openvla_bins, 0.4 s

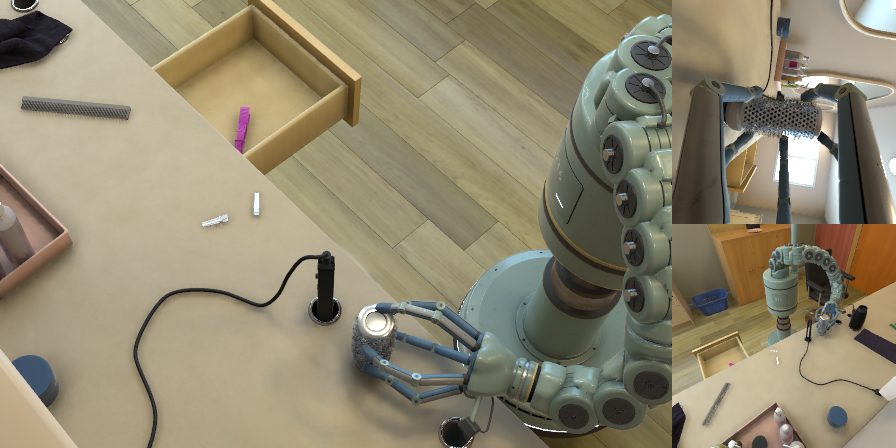R 65 155 1349, -93 -30 21, 24 -94 -25, 81, tips 0 -59 191, 47 -15 191, 32 44 191, -16 22 192, -53 -17 191. Camera 2222, 2 -52 -86

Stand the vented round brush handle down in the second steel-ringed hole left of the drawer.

128 128 128 128 128 128 127 128 121 128 137 124 129 133 135 128 122 135 129 121 125 128
